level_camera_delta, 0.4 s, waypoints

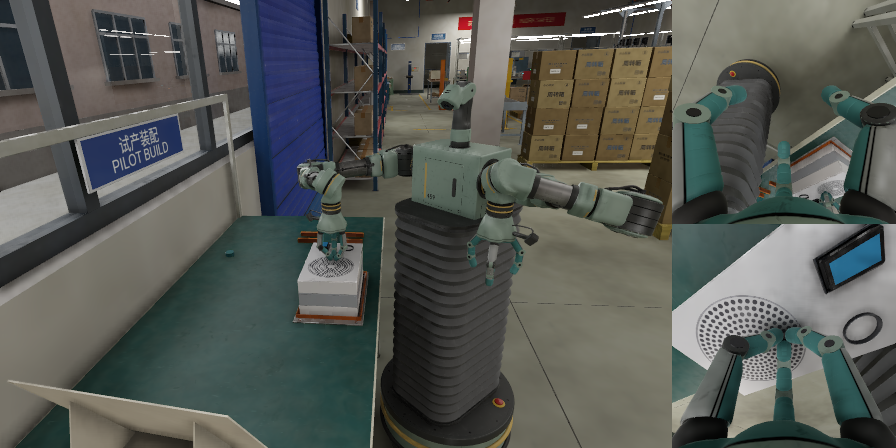R -28 580 1207, 0 100 0, 92 0 39, 5, tips 0 -10 147, 9 5 147, -9 5 147. L 373 500 929, -1 100 0, -43 0 -90, 93, tips 0 55 146, 47 -27 146, -47 -27 146. Base. Camera 1545, -1 36 93, 100 3 0

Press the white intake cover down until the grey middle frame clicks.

R500513500500500500499t500500500i499500500m501499500 L500501499500500500501t500499501i500500500m500500500
